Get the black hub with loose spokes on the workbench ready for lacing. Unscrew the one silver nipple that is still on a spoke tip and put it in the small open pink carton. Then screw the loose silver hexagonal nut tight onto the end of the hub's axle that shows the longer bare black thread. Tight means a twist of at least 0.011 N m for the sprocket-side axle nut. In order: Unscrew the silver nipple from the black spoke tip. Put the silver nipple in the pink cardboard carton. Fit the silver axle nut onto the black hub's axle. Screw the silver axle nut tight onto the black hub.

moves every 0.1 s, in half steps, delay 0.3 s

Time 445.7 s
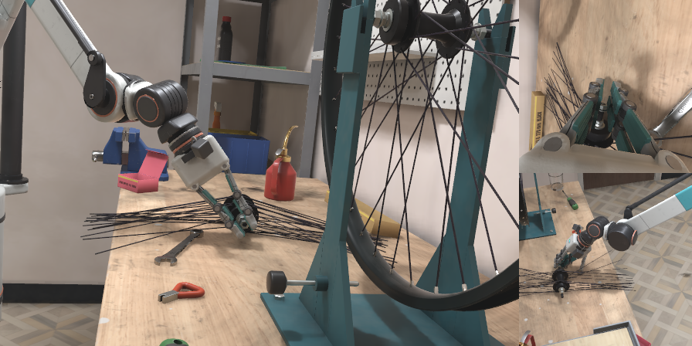C509 R498560486557582488418556490014e374447539

R503498503491502566500
R503500503493500558500
R502500502494500552500
R502500502497500542500
R502500502497500530510
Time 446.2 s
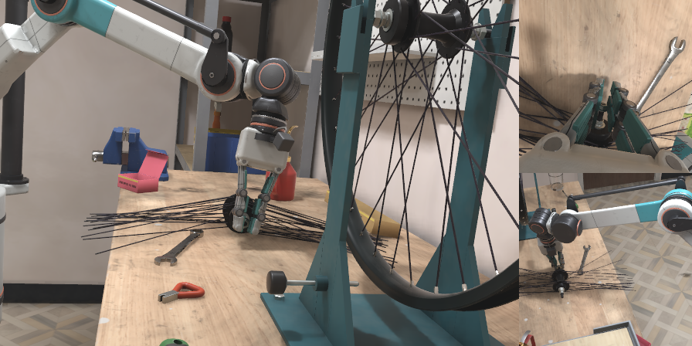C509 R499560486488597479402485488014e400469538

R498500502498500516509
R498500502
hold
hold
hold
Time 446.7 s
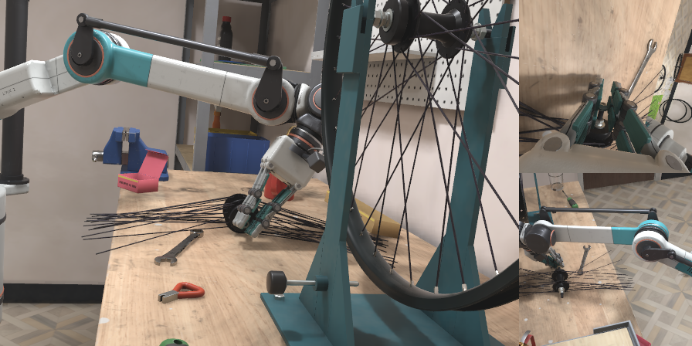C509 R500560486451583475416447490021e415495538

hold
hold
R496496499502500480500
R494494499504500462500
R488492499506500456500
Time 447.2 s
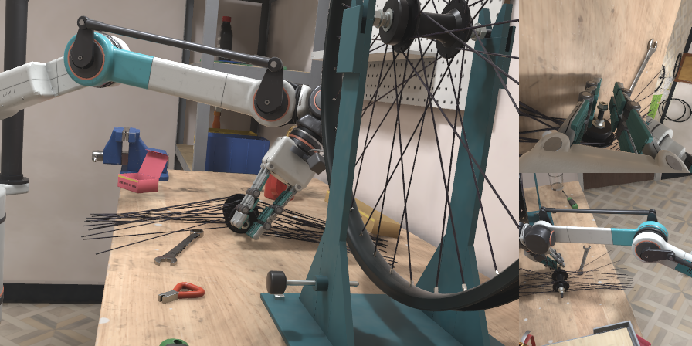C509 R501560486450583475416447490023e415495538

R492494498507500452500
R495496497507500442500
R492496498509500432500
R490494498510500426500
R490498498512500412500
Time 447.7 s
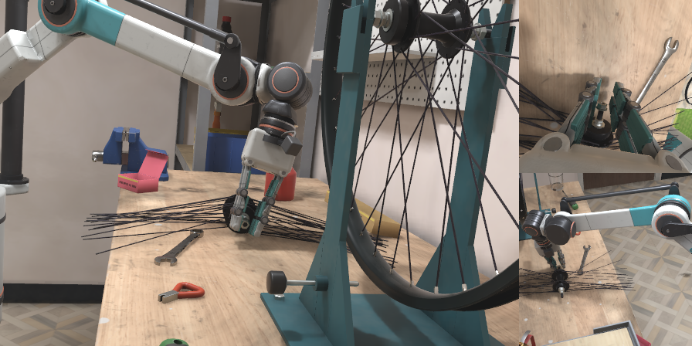C509 R500560486479595478404476488023e401471538

R490500498513500398500
R488498497512500400500
R490500498512500412500
R494502499509500426500
R497500497506500444500
